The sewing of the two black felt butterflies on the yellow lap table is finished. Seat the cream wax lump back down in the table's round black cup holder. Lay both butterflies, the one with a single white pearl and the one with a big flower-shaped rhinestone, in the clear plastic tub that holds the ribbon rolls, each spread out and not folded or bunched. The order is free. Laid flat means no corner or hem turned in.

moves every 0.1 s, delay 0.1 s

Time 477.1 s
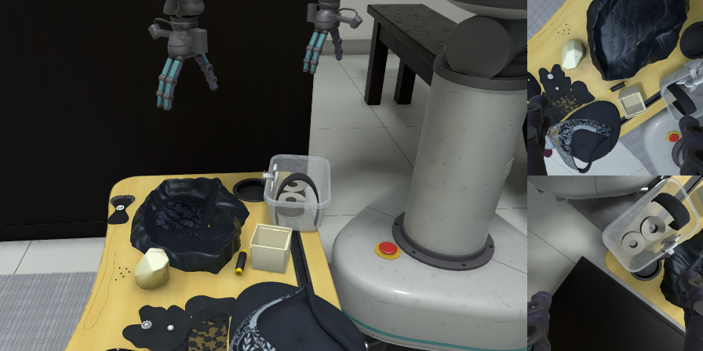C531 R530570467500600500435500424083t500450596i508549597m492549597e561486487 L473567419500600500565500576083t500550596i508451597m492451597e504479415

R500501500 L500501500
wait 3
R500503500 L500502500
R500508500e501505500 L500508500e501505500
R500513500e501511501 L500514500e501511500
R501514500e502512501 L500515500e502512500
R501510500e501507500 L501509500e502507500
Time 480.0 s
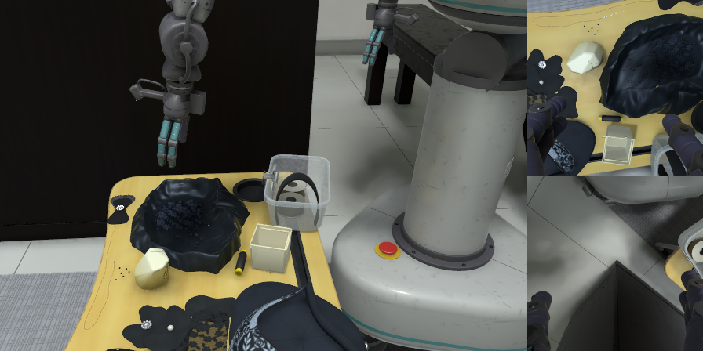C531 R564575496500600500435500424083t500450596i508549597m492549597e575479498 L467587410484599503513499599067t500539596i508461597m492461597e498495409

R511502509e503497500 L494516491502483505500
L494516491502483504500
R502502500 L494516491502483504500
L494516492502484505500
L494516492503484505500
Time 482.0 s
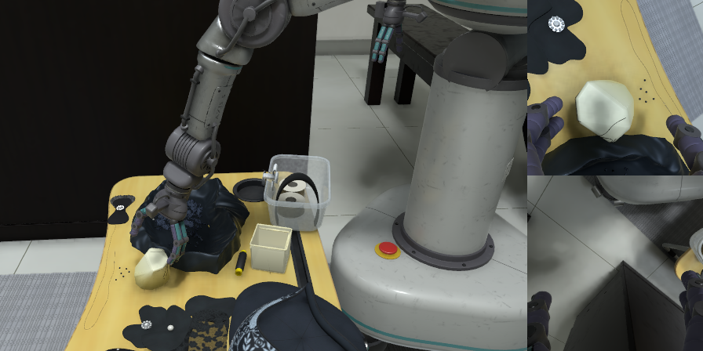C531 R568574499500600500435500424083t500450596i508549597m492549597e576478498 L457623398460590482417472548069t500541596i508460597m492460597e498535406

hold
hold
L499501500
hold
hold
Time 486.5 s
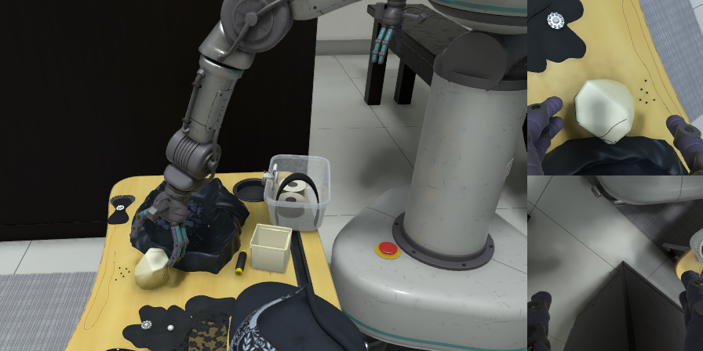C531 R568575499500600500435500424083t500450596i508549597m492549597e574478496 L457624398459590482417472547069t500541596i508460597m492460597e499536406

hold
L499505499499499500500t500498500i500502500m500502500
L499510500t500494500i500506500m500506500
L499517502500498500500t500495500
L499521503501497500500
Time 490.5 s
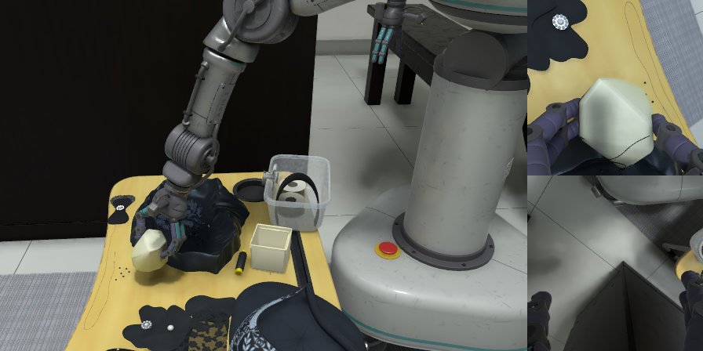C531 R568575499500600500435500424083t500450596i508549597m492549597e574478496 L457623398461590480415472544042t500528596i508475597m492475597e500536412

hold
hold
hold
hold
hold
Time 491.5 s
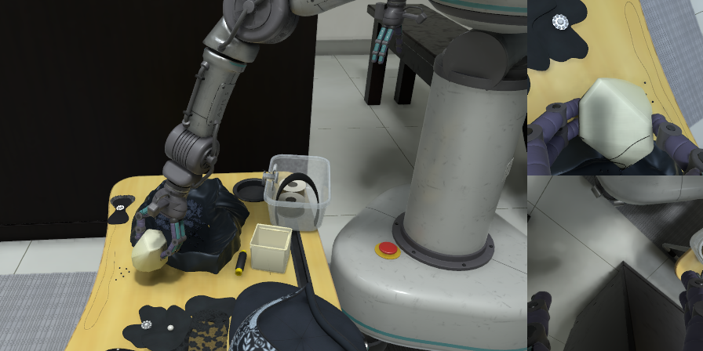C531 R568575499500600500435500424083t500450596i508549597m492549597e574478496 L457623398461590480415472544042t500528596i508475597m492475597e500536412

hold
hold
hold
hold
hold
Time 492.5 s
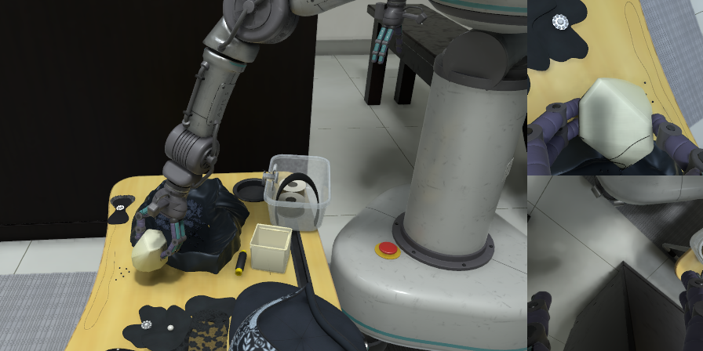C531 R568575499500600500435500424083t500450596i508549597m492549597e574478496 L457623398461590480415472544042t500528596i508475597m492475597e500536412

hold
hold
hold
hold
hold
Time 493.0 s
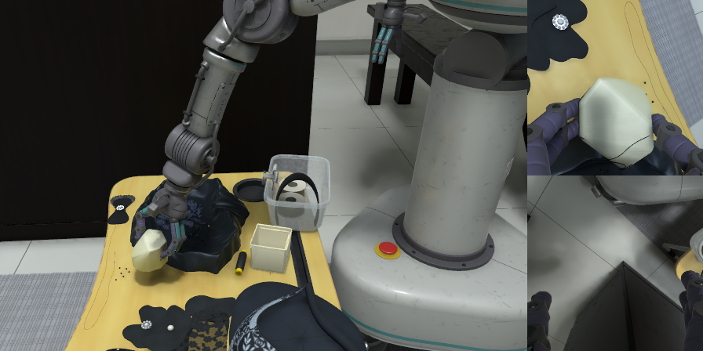C531 R568575499500600500435500424083t500450596i508549597m492549597e574478496 L457623398461590480415472544042t500528596i508475597m492475597e500536412

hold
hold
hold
L501496501
L502490503
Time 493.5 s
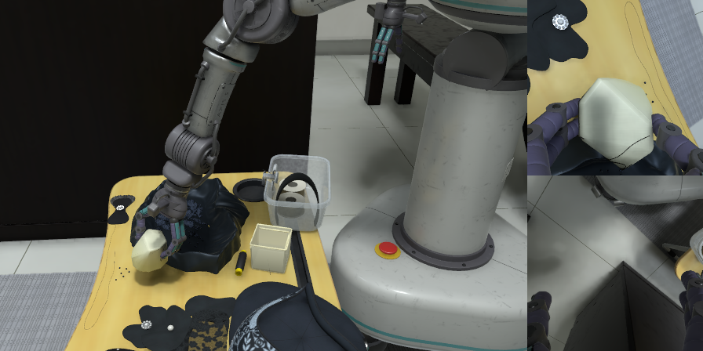C531 R568575499500600500435500424083t500450596i508549597m492549597e574478496 L457623398461590480415473544042t500528596i508475597m492475597e500536412

L505486509500504500500
L508485516500510500500
L509489520500514500500
L509496521500517500500
L509500520500518500500
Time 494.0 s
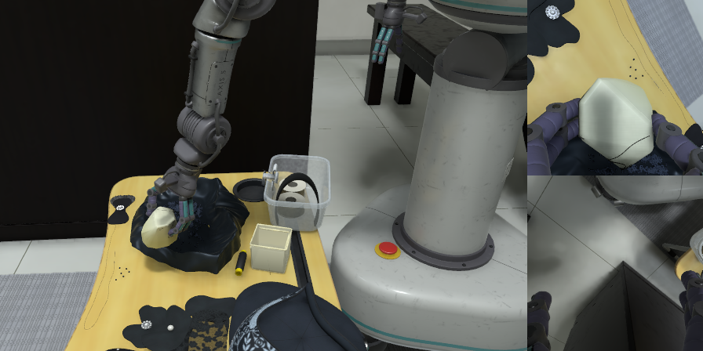C531 R568575499500600500435500424083t500450596i508549597m492549597e574478496 L461616405458590486422473557042t500528596i508475597m492475597e496526407

L509500520501518500500
L509500520501518500500
L509500520500518500500
L509501520500518500500
L509501520500518500500
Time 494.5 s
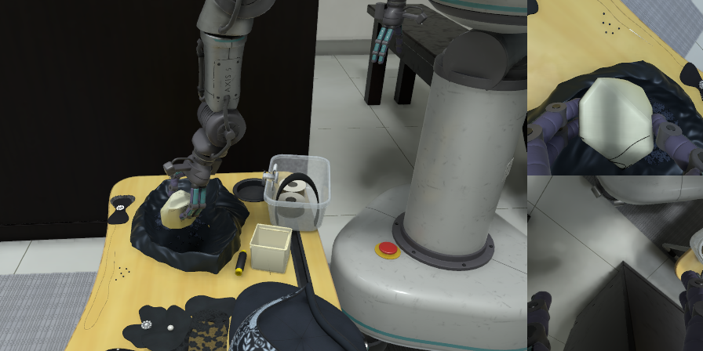C531 R568575499500600500435500424083t500450596i508549597m492549597e574478496 L466615417456590502446472579042t500528596i508475597m492475597e495524405

L510501520500518500500
L509500520500518501500e500496507
L509500519500518500500
L509500519500518500500
L509500520500518500500
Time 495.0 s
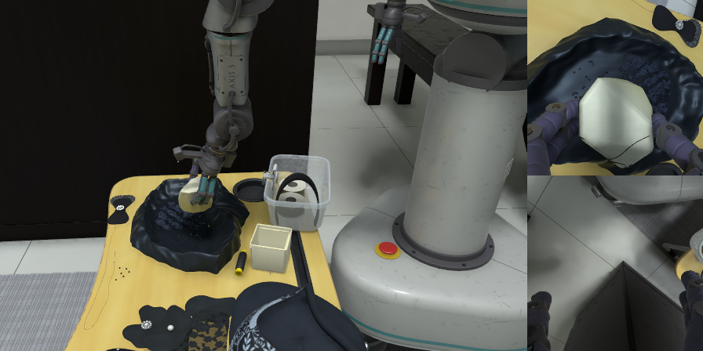C531 R568575499500600500435500424083t500450596i508549597m492549597e575478497 L471615428459590516476472593042t500528596i508475597m492475597e495524408

L509500520500518500500
L509500520500518500500
L509500520500518500500
L508500520500518500500
L508500520500518500500
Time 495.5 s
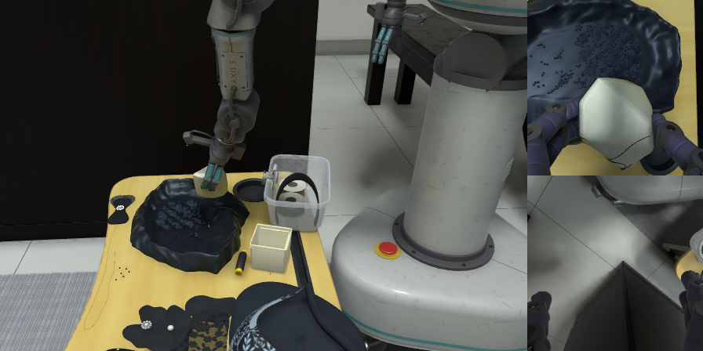C531 R568575499500600500435500424083t500450596i508549597m492549597e575478497 L477615439467590529509472596042t500528596i508475597m492475597e496524411

L509501520500518500500
L509500520501518500500
L509500520500518500500
L509500520500518500500
L508501520500518500500
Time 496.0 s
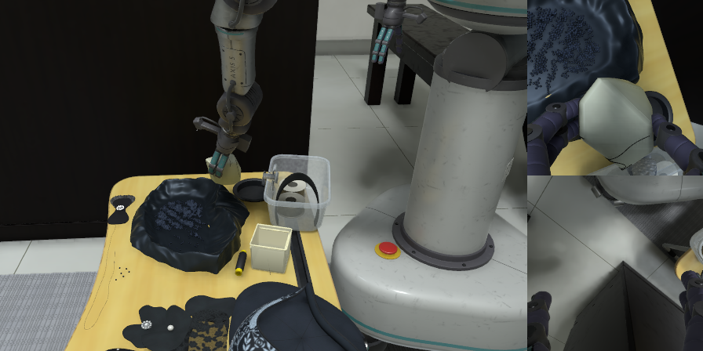C531 R568575499500600500435500424083t500450596i508549597m492549597e575478497 L482614450478590538541472587042t500528596i508475597m492475597e497524415

L509503521500517500500
L513513526500514500500
L517524530500510500500
L518532527500506500500
L517536521
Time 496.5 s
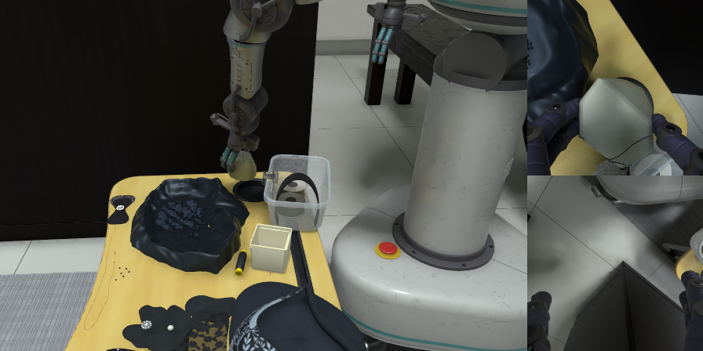C531 R568575499500600500435500424083t500450596i508549597m492549597e575478497 L489621464489590542562473574042t500528596i508475597m492475597e501532421

L514533512
L509526503
L504519499
L501513499
L499507499
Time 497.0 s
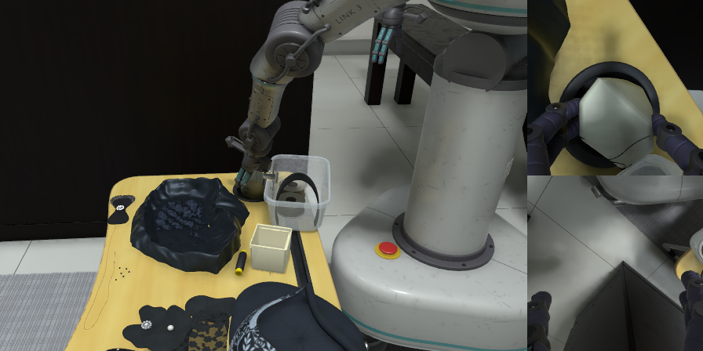C531 R568575499500600500435500424083t500450596i508549597m492549597e575478497 L495635467489590543562472573042t500528596i508475597m492475597e513549424

L499504500t500483496i500514497m500514497
Lt500494500i500505500m500505500
Lt500500501i500499500m500499500
Lt500500501
Lt500499500i500499500m500499500
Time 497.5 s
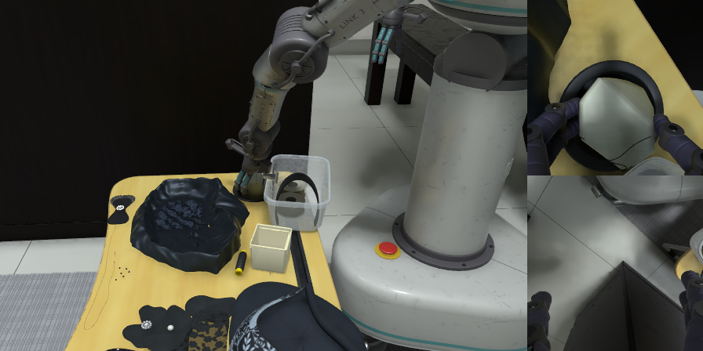C531 R568575499500600500435500424083t500450596i508549597m492549597e575478497 L495636467489590543562472573045t500531596i508474597m492474597e514551424

Lt500500499i500499500m500499500
Lt500502500i500497500m500497500
Lt500504500i500494500m500494500
Lt500504500i500495500
Lt500502500
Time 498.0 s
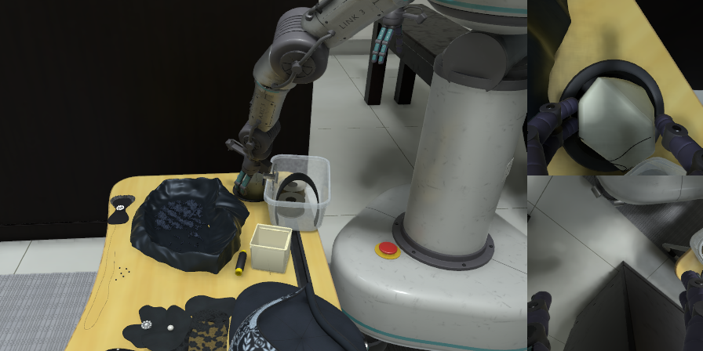C531 R568575499500600500435500424083t500450596i508549597m492549597e575478497 L495636467489590543562472573052t500534596i508470597m492470597e514551424

Lt500499500
hold
hold
hold
hold
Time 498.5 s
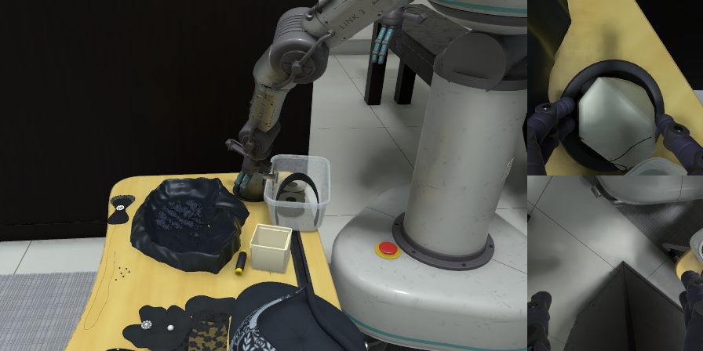C531 R568575499500600500435500424083t500450596i508549597m492549597e575478497 L495636467489590543562472573054t500533596i508468597m492468597e514551424

hold
hold
hold
hold
hold
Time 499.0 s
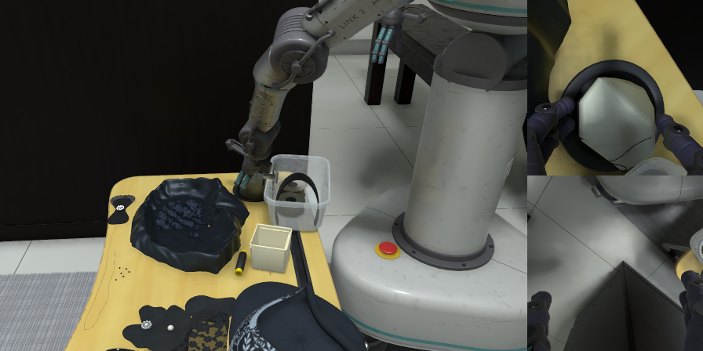C531 R568575499500600500435500424083t500450596i508549597m492549597e575478497 L495636467489590543562472573054t500533596i508468597m492468597e514551424

hold
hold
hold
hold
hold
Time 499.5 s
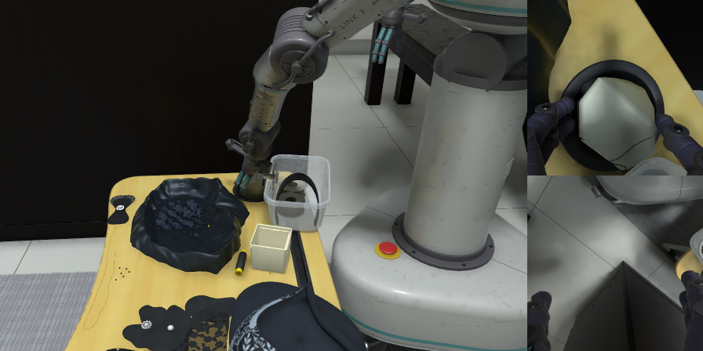C531 R568575499500600500435500424083t500450596i508549597m492549597e575478497 L495636467489590543562472573054t500533596i508468597m492468597e514551424

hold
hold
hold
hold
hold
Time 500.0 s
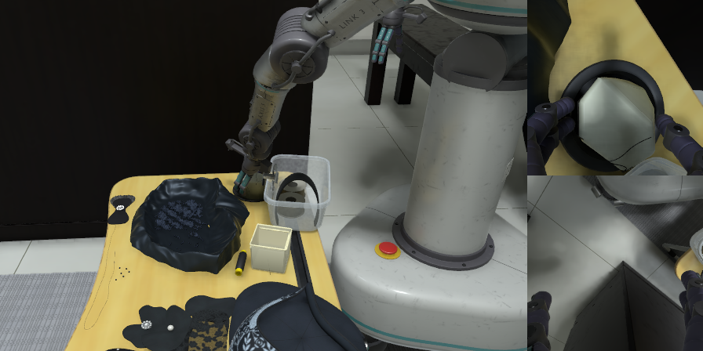C531 R568575499500600500435500424083t500450596i508549597m492549597e575478497 L495636467489590543562472573054t500533596i508468597m492468597e514551424

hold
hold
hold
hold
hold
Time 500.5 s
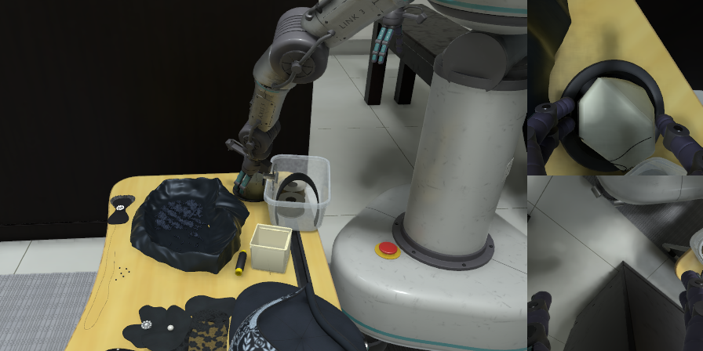C531 R568575499500600500435500424083t500450596i508549597m492549597e575478497 L495636467489590543562472573054t500533596i508468597m492468597e514551424

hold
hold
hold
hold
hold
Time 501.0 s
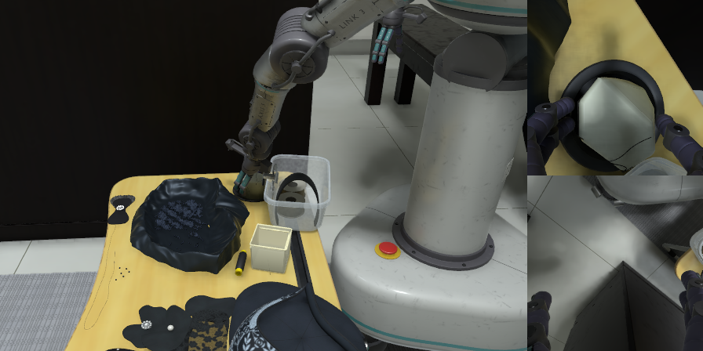C531 R568575499500600500435500424083t500450596i508549597m492549597e575478497 L495636467489590543562472573054t500533596i508468597m492468597e514551424

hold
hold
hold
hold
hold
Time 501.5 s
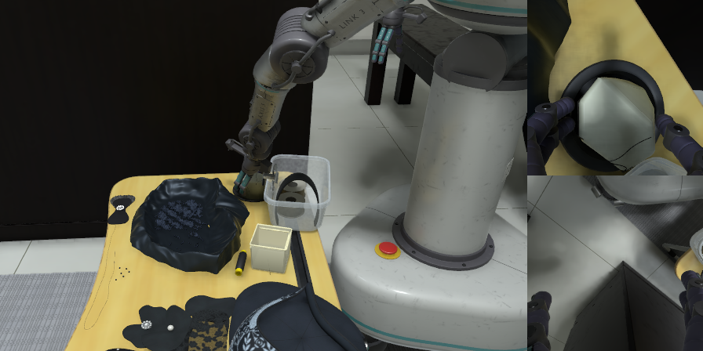C531 R568575499500600500435500424083t500450596i508549597m492549597e575478497 L495636467489590543562472573054t500533596i508468597m492468597e514551424

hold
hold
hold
L498496501
L497489500
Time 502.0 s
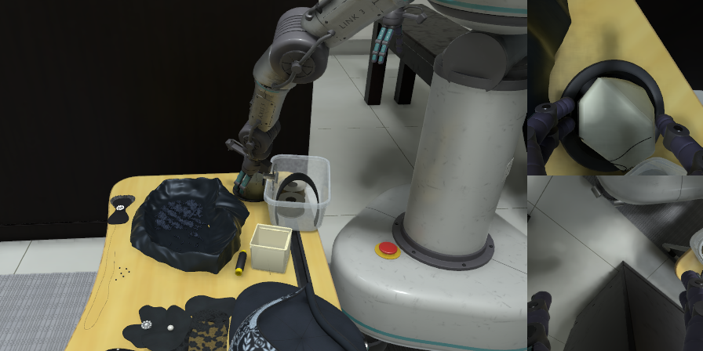C531 R568575499500600500435500424083t500450596i508549597m492549597e575478497 L495636467489590543562472573054t500533596i508468597m492468597e514551424

L494480496
L491472490500499500500t500498500i500502500m500502500
L486470477498497501500t500494500i500505500m500506500
L483473465497495501500t500491500i500509500m500509500
L484478457496493502500t500490500i500511500m500511500
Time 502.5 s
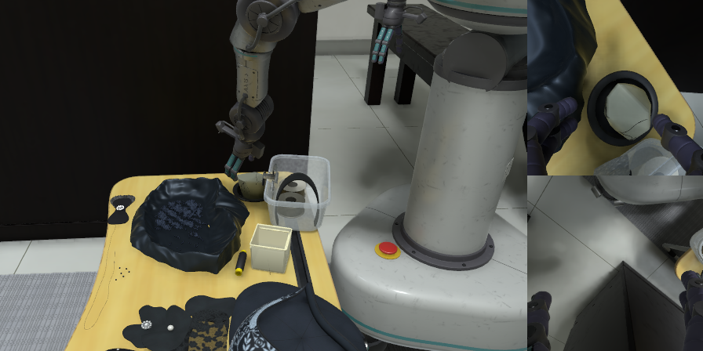C531 R568575499500600500435500424083t500450596i508549597m492549597e575478497 L489622460487590541560474576048t500530596i508471597m492471597e503535423

L485484454495492502500t500492500i500512500m500511500e487470485
L486492452494490503500t500492500i500512500m500512500e491479485
L488498450493488503500t500491500i500505500m500505500e493488484
L489503449492488504500t500495500i500505500m500505500
L490506449492487504500t500495500i500503500m500503500
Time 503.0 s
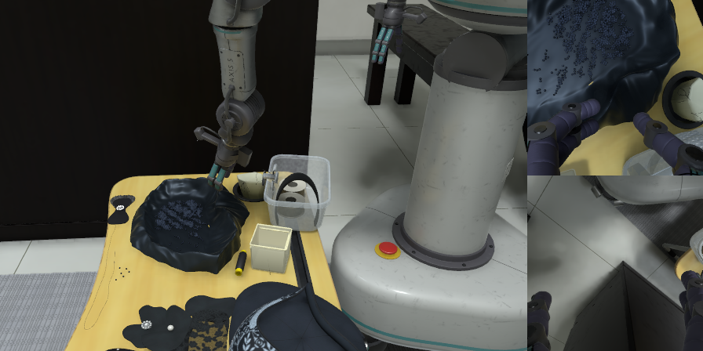C531 R568575499500600500435500424083t500450596i508549597m492549597e575478497 L481616434476593528546486588021t500517596i508485597m492484597e496523413

L490507449492487504500t500496499i500505499m500505499
L490507449491487504500t500499500i500501500m500501500
L490506450491487504500t500497499i500503499m500503499
L490506450492487504500t500500501i500499500m500500501
L490508449492487504500
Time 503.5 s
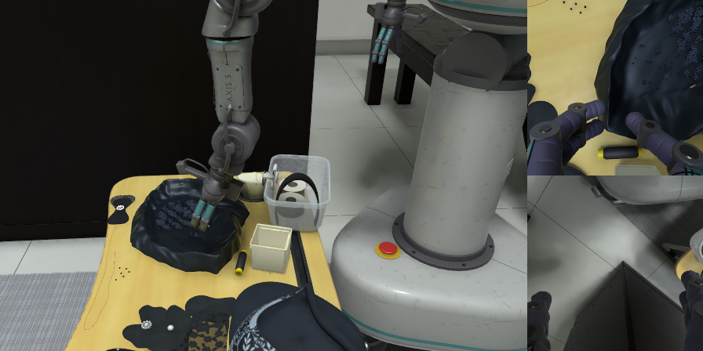C531 R568575499500600500435500424083t500450596i508549597m492549597e575478497 L475619406464593506523503597013t500513595i508489596m492489596e495524405

L490510450493488504500
L489516452494490503500
L488521455496492502500
L490524462498496501500
L491524470499498501500
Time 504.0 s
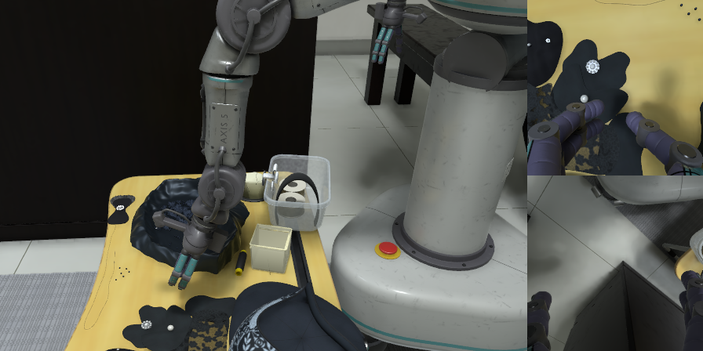C531 R568575499500600500435500424083t500450596i508549597m492549597e575478497 L469627380460591489504514599014t500513597i508487596m492488597e497533394

L493519480
L496512487
L498506493
hold
hold
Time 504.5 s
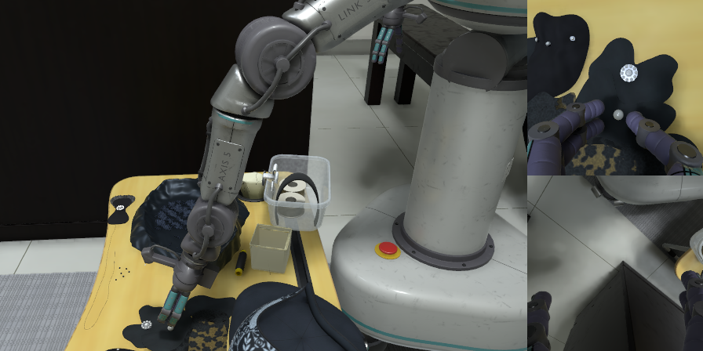C531 R568575499500600500435500424083t500450596i508549597m492549597e575478497 L467633372459591488503515599014t500513597i508487596m492488597e503544386

hold
hold
hold
hold
hold
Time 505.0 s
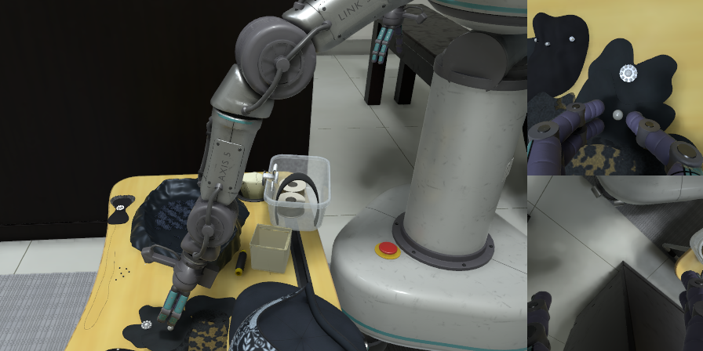C531 R568575499500600500435500424083t500450596i508549597m492549597e575478497 L467633372459591488503515599014t500513597i508487596m492488597e503544386

hold
hold
hold
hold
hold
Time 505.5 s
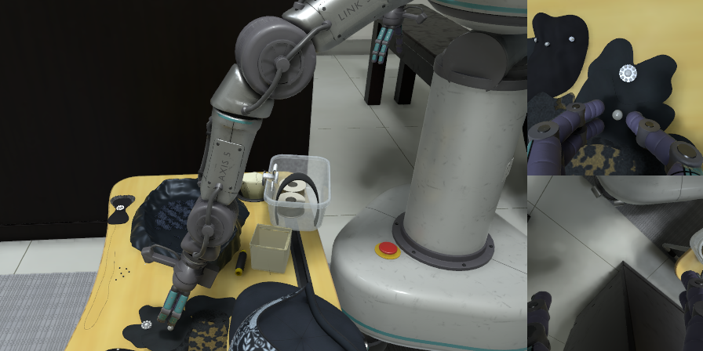C531 R568575499500600500435500424083t500450596i508549597m492549597e575478497 L467633372459591488503515599014t500513597i508487596m492488597e503544386

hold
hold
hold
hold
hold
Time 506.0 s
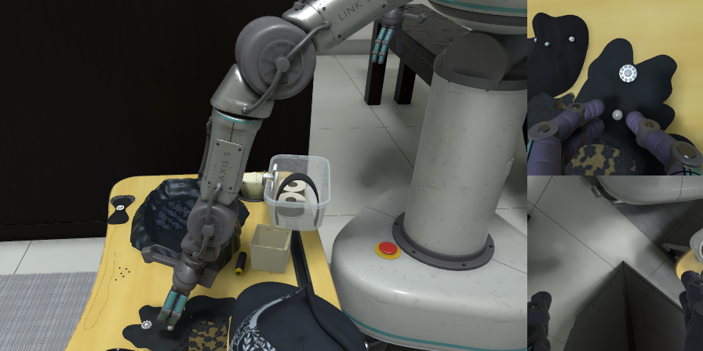C531 R568575499500600500435500424083t500450596i508549597m492549597e575478497 L467633372459591488503515599014t500513597i508487596m492488597e503544386

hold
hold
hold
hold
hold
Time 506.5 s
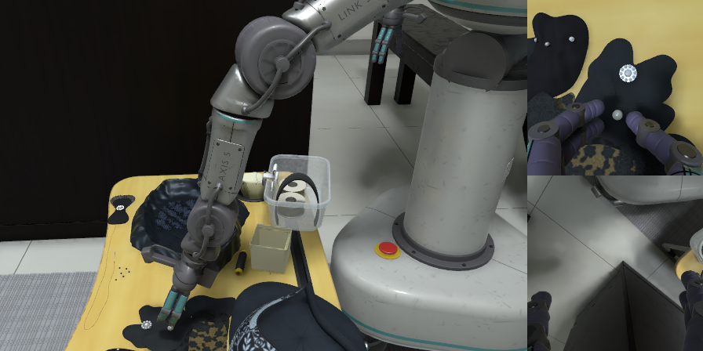C531 R568575499500600500435500424083t500450596i508549597m492549597e575478497 L467633372459591488503515599014t500513597i508487596m492488597e503544386

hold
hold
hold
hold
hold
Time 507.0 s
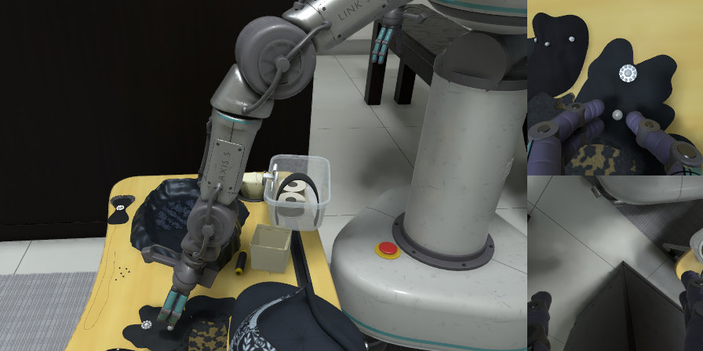C531 R568575499500600500435500424083t500450596i508549597m492549597e575478497 L467633372459591488503515599014t500513597i508487596m492488597e503544386

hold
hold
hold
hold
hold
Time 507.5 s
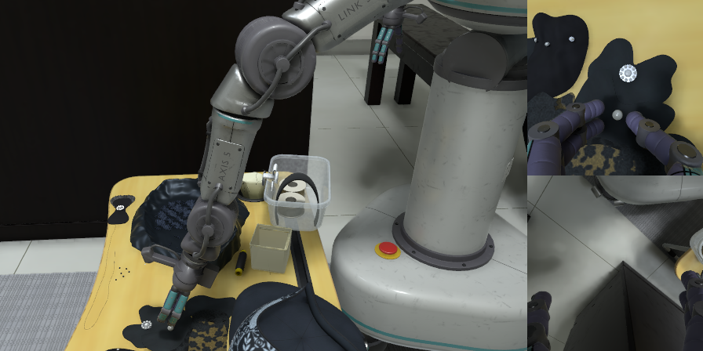C531 R568575499500600500435500424083t500450596i508549597m492549597e575478497 L467633372459591488503515599014t500513597i508487596m492488597e503544386

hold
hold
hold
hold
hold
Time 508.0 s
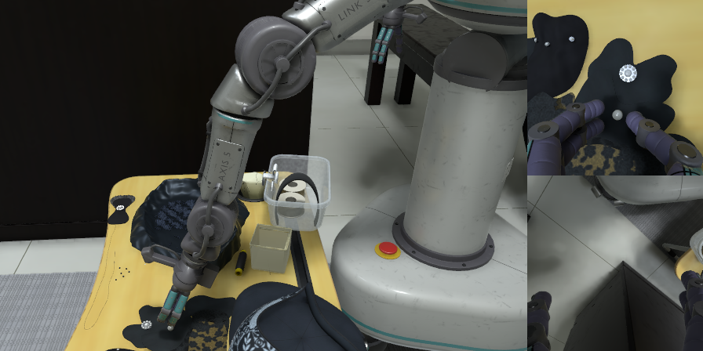C531 R568575499500600500435500424083t500450596i508549597m492549597e575478497 L467633372459591488503515599014t500513597i508487596m492488597e503544386

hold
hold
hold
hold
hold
